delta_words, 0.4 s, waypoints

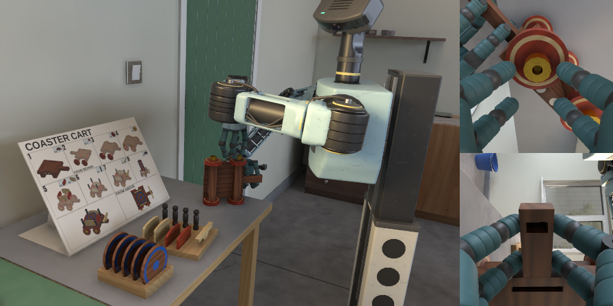R 100 457 1245, 21 0 -98, 0 -100 0, 19, tips 19 -17 130, 19 18 130, -19 18 130, -19 -17 130. L 31 361 1220, 0 100 0, -48 0 -88, 33, tips 18 24 131, 19 -25 131, -19 -24 131, -19 24 131. Base. Camera 533, 2 28 96, 100 -5 0

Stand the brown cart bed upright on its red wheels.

R tipaway 0 close 15t500525488i500460474m500460474r500540472 L near 1 ccw 2 close 6t500495500i500505500m500505500r500495500 B500500500
